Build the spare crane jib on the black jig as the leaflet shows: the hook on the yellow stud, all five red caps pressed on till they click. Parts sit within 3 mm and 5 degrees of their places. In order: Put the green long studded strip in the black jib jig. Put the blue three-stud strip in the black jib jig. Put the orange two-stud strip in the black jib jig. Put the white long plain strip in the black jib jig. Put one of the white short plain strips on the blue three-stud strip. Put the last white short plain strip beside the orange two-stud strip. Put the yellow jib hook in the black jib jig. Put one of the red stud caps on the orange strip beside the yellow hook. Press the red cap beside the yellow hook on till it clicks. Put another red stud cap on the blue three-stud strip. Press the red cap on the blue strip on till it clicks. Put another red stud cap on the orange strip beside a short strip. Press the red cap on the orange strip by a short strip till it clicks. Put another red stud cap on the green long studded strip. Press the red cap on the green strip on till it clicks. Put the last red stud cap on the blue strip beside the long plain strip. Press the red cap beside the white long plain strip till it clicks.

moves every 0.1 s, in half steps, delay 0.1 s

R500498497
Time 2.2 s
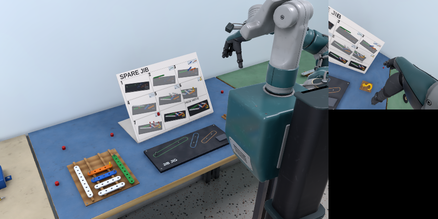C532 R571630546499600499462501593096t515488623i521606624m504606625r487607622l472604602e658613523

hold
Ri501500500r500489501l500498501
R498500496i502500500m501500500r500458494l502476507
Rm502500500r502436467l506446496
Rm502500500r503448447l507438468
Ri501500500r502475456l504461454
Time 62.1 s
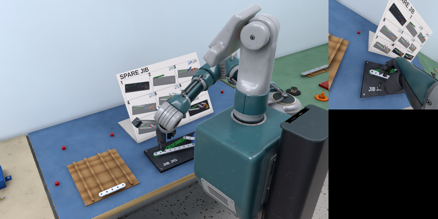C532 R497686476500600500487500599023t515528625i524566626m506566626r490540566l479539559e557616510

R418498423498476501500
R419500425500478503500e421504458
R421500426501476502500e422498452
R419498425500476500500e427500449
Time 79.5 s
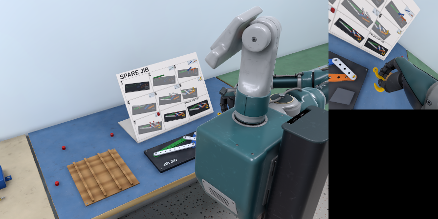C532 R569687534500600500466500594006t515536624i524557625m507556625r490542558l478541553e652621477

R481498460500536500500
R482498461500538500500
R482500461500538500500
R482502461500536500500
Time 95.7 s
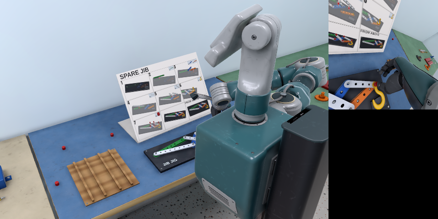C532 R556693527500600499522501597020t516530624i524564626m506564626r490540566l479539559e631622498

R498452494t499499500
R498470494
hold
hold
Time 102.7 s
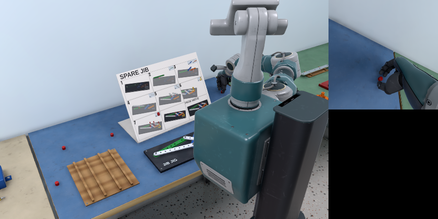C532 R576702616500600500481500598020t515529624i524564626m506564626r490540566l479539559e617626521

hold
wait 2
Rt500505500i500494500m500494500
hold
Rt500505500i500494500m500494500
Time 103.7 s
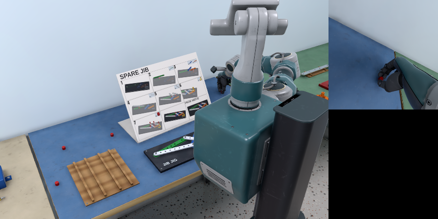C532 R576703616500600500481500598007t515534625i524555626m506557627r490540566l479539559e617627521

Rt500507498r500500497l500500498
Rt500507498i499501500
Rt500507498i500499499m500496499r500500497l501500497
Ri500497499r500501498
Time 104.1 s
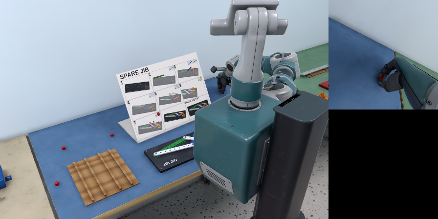C532 R576703616500600500481500598007t516535625i524555626m506557626r490540564l478539557e617627521

Rm500495498r500501498l500501498
hold
R500486496
R500462496
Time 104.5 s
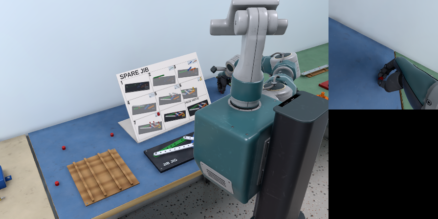C532 R576703616500600500481500598006t516535625i524554626m507557626r490541561l478540555e617627521

R498436490
R497420482500502500500
R491428462500504500500
R482456433500506500500
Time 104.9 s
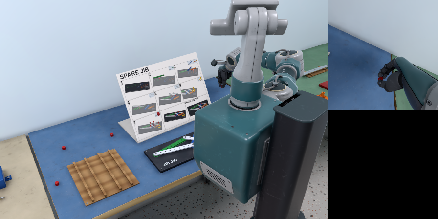C532 R576691614500600500481500598006t516535625i524554626m507557626r490541561l478540555e621623519

R473480407500508500500i499498499r500500499
R470492393500510500500t500507498l501500499
R468496389500510500500m499495498r500501498
R468500387498510500500
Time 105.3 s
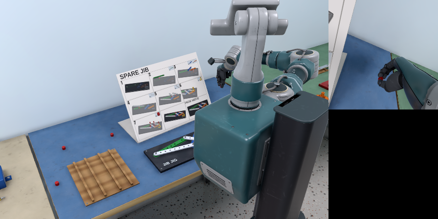C532 R571685597500600501487499599006t516535625i524554625m507557626r490541561l478540555e632621512

R466502389498512500500l500500499
R464502389498512500500
R458502389498510500500
R454500394498510500500
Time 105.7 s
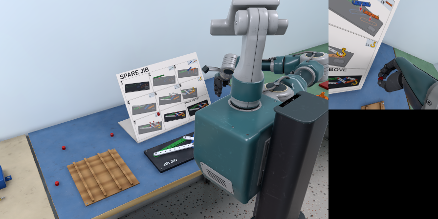C532 R564685574500600501495499600006t516535625i524554625m506557626r490542559l479540554e638621508

R450500396498510500500
R446502396498510500500
R442502398498510500500
R440502398498510498500e442490544
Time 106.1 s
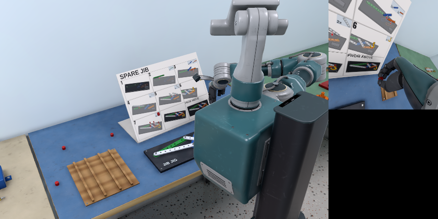C532 R554685552499600501503499600006t516535625i524554625m506557626r490542559l479540554e635622510

R438502398498510498500e426488549
R438500400498512500500e416492549
R445510406498510500500
R453520420498508498500
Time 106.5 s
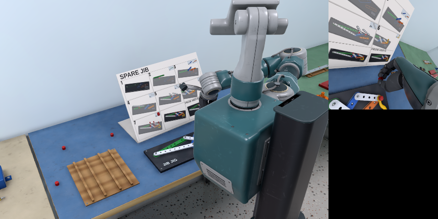C532 R542685531499600501511499599006t516535625i524554625m506557626r490542559l479540554e620621520

R468534443498506498500
R483540471
R496534488t499506498i500499500
hold
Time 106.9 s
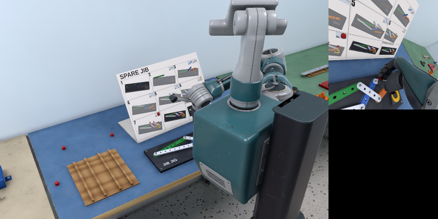C532 R534691519500600500515500599006t516535625i524554625m506557626r490542559l479540554e605625525

Rr500500501l500500501
hold
R498500498
R498504498
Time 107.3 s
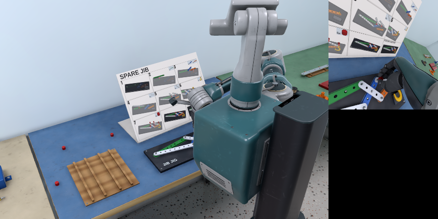C532 R535693519500600500515500599006t516535624i524554626m506557626r490542560l478540554e605626525

R498510498
R500514498
R500516498
R500512498
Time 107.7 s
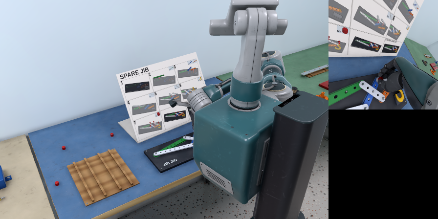C532 R534696519500600500515500599006t516535624i524554626m506557626r490542560l478540555e604627525

hold
hold
hold
Rt499503500m500497499
Rt500499500i500499500m500499500
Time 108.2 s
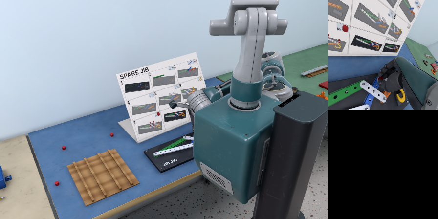C532 R534697519500600500515500599006t516535624i524554626m506557626r490542560l478540555e604627525

Ri500501500m500501500
Rt500499500i500502500m500502500
Rt500498500i500503500m500503500
Rt500497500i500504500m500503500
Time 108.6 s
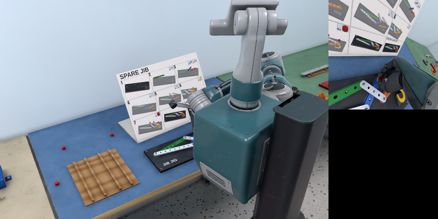C532 R534697519500600500515500599010t515533625i524556626m506559626r490542560l478540555e604627525

Rt500495500i500509500m500506500r500500502l500500502
Rt500497500m500505499r500498503l501499503
Rr500499504l501499504
Rm500501499r500499503
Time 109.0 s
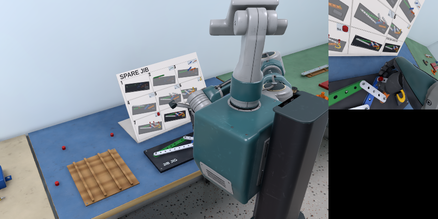C532 R534697519500600500515500599021t515529625i524564626m506565626r490540563l479539557e604627525

Ri499500500l500500502
Rr500500502l500500501
R500492498
R500480500502500500500
R502476508
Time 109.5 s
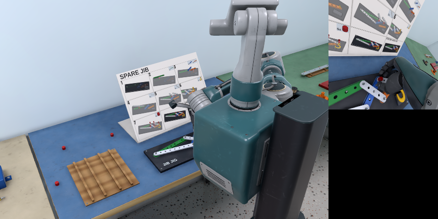C532 R534696519500600500515500599021t515529625i523564626m506565625r490540566l479539559e604627525

R507486520
R509498522
R507510514
R500516502e502500500
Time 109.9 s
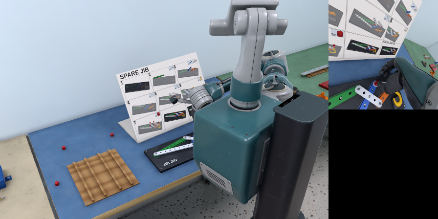C532 R536694523500600501515499599021t515529625i523564626m506565625r490540566l479539559e607626524

R498518498e498498502
R500516498t500501500e500504500
Rt501501500e502504500
R502516500
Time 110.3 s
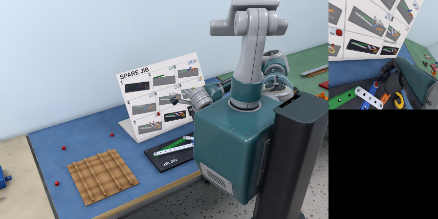C532 R535695523500600500515500599020t514530624i523564626m506565625r490540566l479539559e607625524

hold
Rt502500500
hold
hold
R500492498t503500501
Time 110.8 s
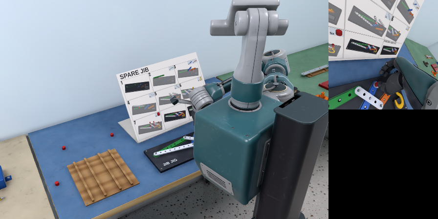C532 R535695523499600500515500599021t514529624i523564626m506565625r490540566l479539559e607625524

R496468494502500500500
R474450489502494500500t501500500
R451448480502490498500t499500500
R421466475502484496500
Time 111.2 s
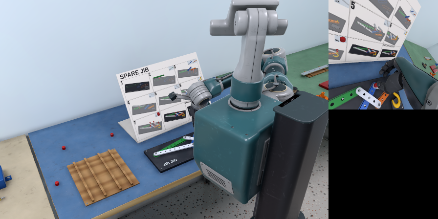C532 R532689522500600500512500599020t516529625i523564626m506565625r490540566l479539559e606624525

R401486472502478496500e403496518
R393498470502476496500e394496512
R391498468502476496500e392496504
R391498468502476496500e394498496
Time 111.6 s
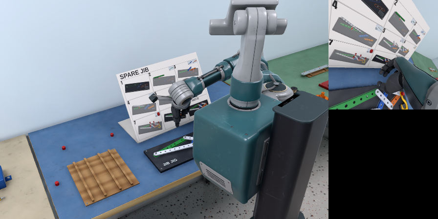C532 R511686516503600501497499600021t515529625i523564626m506565625r490540566l479539559e586622528

R393500468502476496500e400498490
R393500468502476498500e405502483
R393498470502478498500e407500477
R393498470502478498500e411498473
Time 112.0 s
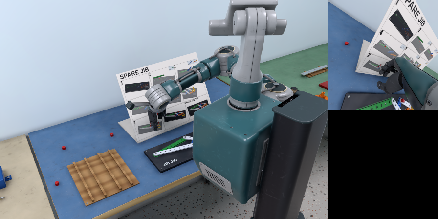C532 R488686510506600503479498598021t515529625i523564626m506565625r490540566l479539559e563622526

R393500470502476496500e415500469
R393500472502476496500
R397498480502476498500
R406498501502476498500
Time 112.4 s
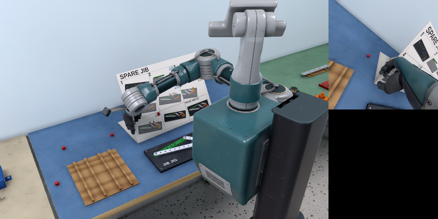C532 R465686504509599505463498593021t515529625i523564626m506565625r490540566l479539559e544622519

R417500529502476496500e459496479
R430500559500476496500e475498485
R441506574500478498500e490504492
R458526566500484498500e492516492
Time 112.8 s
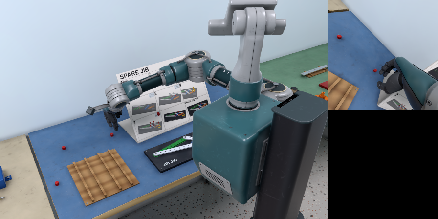C532 R448686512511599507447500585021t515529625i523564626m506565625r490540566l479539559e535621514

R474544547502488498500
R489552524
R500550508
R502530500
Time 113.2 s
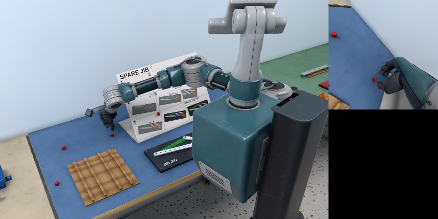C532 R442695521512599508441501581021t515529625i523564626m506565625r490540566l479539559e532626512

hold
hold
R502500498
hold
hold
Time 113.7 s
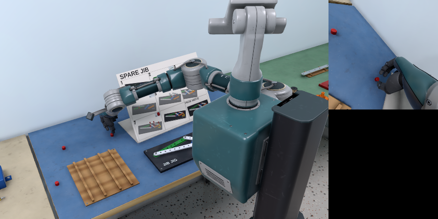C532 R443697521512599508441500581021t515529625i523564626m506565625r490540566l479539559e532628512

R502500498
R502502498
hold
hold
R500498498
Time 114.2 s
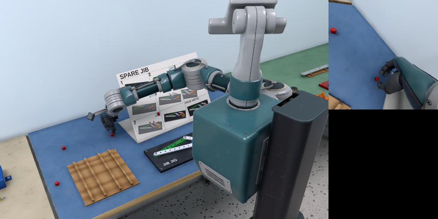C532 R443698521512599508441500581021t515529625i523564626m506565625r490540566l479539559e533628512

hold
R500504498
R498514494
R498522492
R498522494
R500516498
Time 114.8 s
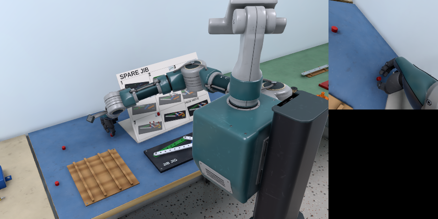C532 R443701521512599508441500581021t515529625i523564626m506565625r490540566l479539559e532630511

hold
hold
hold
hold
Rt500504500i500496500m501497500
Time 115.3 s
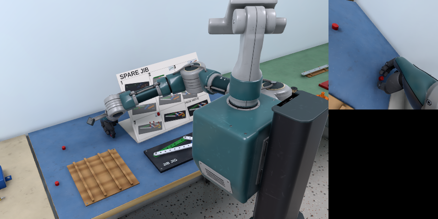C532 R442703521512599508441500581021t515529625i523564626m506565625r490540566l479539559e532631511

Rt500506500i500494500m501495500
Ri500494500
Rt500505500i500494500m500495500
Rt500505500i500494500m500495500
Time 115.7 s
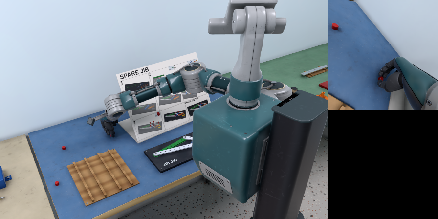C532 R442703521512599508441500581011t516534625i523559626m507560625r490540566l479539559e532631511

Rt499500500i500493500m500499500
Rt500503499i500498499m500498499
Rt500508497i499498498m499496498r500500498l500500499
Ri500500499r500500497l500500497
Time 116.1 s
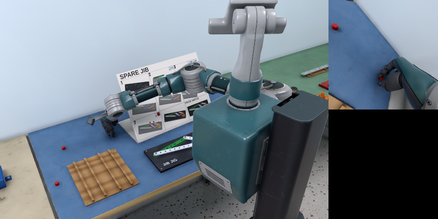C532 R442703521512599508441500581007t515534625i524553626m507559626r490540566l479539559e532631511

Rt500507498
Ri500498500r500500497
Rt500505499m500495498l500501498
Rr499501498
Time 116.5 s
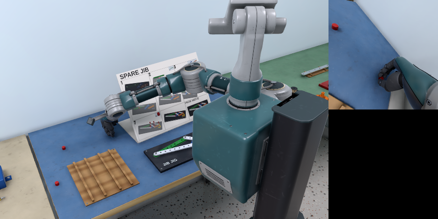C532 R442703521512599508441500581006t516536624i524554626m506559626r491540562l479539556e532631511

R500496498
R500476498
R502452496e500472506
R504432492500502500500e504460508
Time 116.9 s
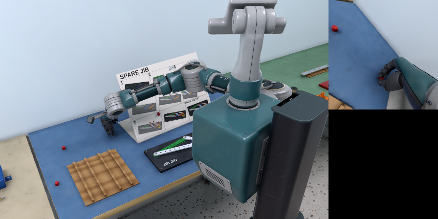C532 R442700521511599509441500581006t516536625i524553626m506559626r490541561l478540555e532630511

R507424482500504502500e504462508
R520440457500512502500e506468506
R536466435500518500500e502480502
R549486426500524500500t499507498r500500499e498490500
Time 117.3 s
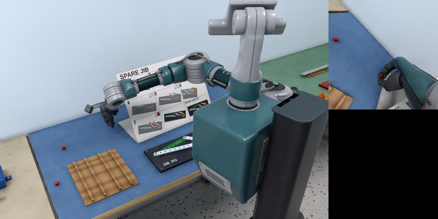C532 R446686515511599508446499584006t516536625i524553626m506559626r490541561l478540555e534622513

R562496432500528500500m500495498l501500499
R578502453500528500500r500501498
R591500475498528500500t500507498
R602502490498530498500l500500499
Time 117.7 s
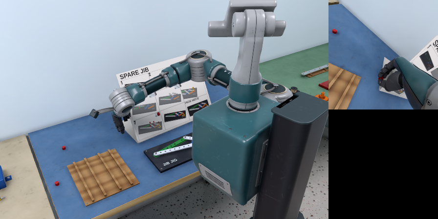C532 R460685503511599506463498593005t515536625i524553626m506559626r490541560l479540554e536621515

R606502500500530498500e555500530
R608502504500528498500e559484530
R608500504500528498500
R608502502498528498500
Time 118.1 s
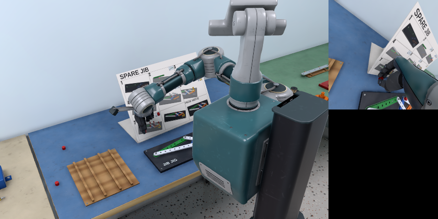C532 R483685503512599503484499599005t516536625i524553626m506559626r490542559l478540554e548620521

R608504504498528498500
R608502504500528496500
R608502504500530496500
R608502504500530498500
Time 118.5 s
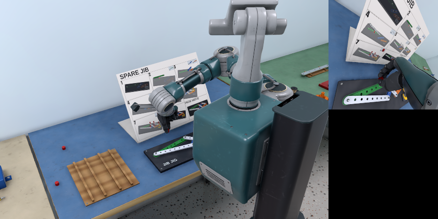C532 R506685505513599500504499600005t516536625i524553626m506559626r490542559l478540554e563622526

R610502504498528498500
R610502504498528498500
R606504504500528498500
R588516501500524498500
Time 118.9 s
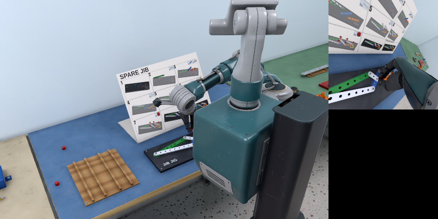C532 R532686506513599496527500596005t516536625i524553626m506559626r490542559l478540554e586624528

R566530500500518498500
R538540501500510498500
R514540499
R502524498500502500500
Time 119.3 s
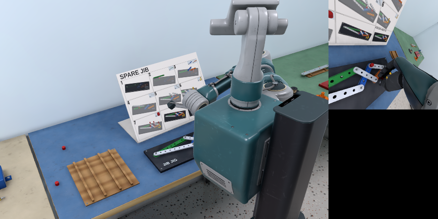C532 R541692507513599495535500594005t516536625i524553626m506559626r490542559l478540554e594627527

Re466420505
hold
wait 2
R498504498
R498510500e498496500
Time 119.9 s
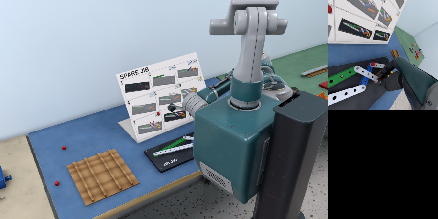C532 R541694507513599495536500593005t516536625i524553626m506559626r490542559l478540554e594629527

R500512500e494488500
R500510498e498488502
R500506498e498492500
R500502498e502496500
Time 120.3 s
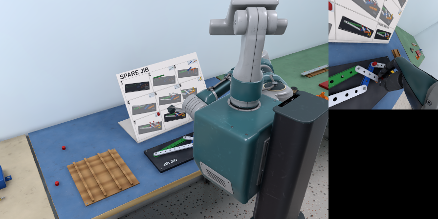C532 R541697507513599495536500593005t516536625i524553626m506559626r490542559l478540554e593627527

Rt499505498e502502498
Rr500500501l501500501
hold
Rt500504499i500500499m500496499l500500501
